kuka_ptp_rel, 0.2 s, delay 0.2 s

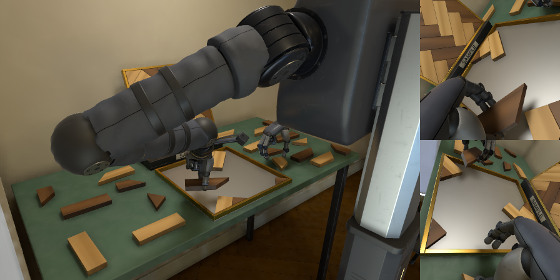R joints 1 65 -40 127 61 -43 -10, 310 -184 863, -12 8 -99, 55 83 0, 51, tips 15 14 124, 24 79 125, 6 80 125, -10 40 66, -21 39 60. L joints 42 61 -91 136 11 -54 56, 327 138 875, 1 1 -100, -80 60 0, 39, tips 15 -20 124, 23 -74 126, 6 -74 125, -10 -43 56, -22 -42 51. Torso joints 779. Base. Camera -254 657 1339, 67 -63 -39, -68 -73 1

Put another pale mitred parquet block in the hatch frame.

R: PTP_REL {A1 -0.17, A2 1.14, A3 -0.01, A4 -3.04, A5 6.53, A6 1.07, A7 -7.23}
R: GRIP(50.7)
L: PTP_REL {A1 -2.18, A2 -5.69, A3 -1.40, A4 -1.64, A5 -3.46, A6 -3.07, A7 0.26}
L: GRIP(24.7)
SET_torso({t1 -0.8})
